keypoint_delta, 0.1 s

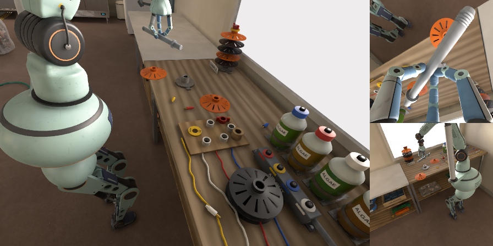R -90 278 905, -3 100 3, 67 -1 74, 13, tips 0 -21 145, 6 10 141, -5 10 141. Base. Camera 1324, 7 67 74, 99 -10 0

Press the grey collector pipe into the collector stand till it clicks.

R537498487483495535467496514t500527484i481483483m519482483 B500500500
